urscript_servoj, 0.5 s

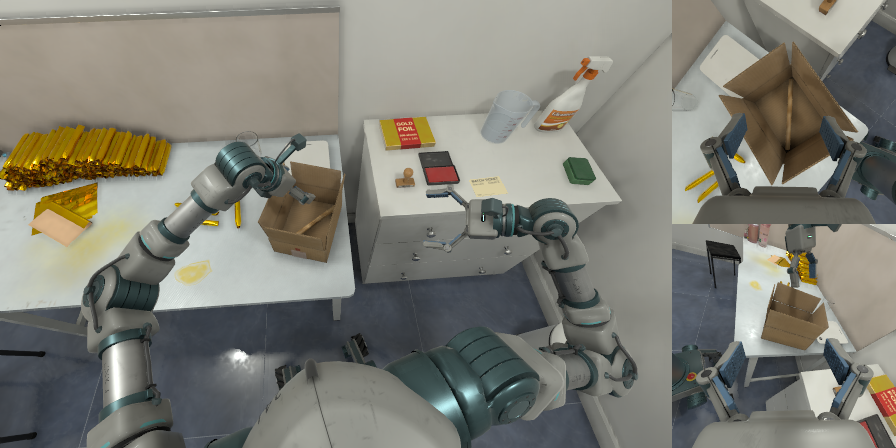R joints -27 53 62 138 -59 68 -54, 328 -316 309, 55 75 -36, 83 -43 35, 96. L joints 85 13 -64 93 -109 81 2, 549 -95 261, 30 -47 -83, -93 -34 -14, 91. Torso joints 281. Base. Camera 109 -28 827, 46 -18 -87, -36 -93 0
servoj([-0.4708, 0.9212, 1.0762, 2.4042, -1.0376, 1.1865, -0.9392]) # right
rq_move(0) # right
servoj([1.4905, 0.2352, -1.1150, 1.6264, -1.9101, 1.4134, 0.0349]) # left
rq_move(14) # left
set_torso([0.281])
set_base([0.000, 0.000, 0.0000])

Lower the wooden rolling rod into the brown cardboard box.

servoj([-0.4710, 0.9209, 1.0759, 2.4017, -1.0374, 1.1876, -0.9412]) # right
servoj([1.4519, 0.3156, -1.0730, 1.7678, -1.9654, 1.3318, 0.0720]) # left
rq_move(0) # left
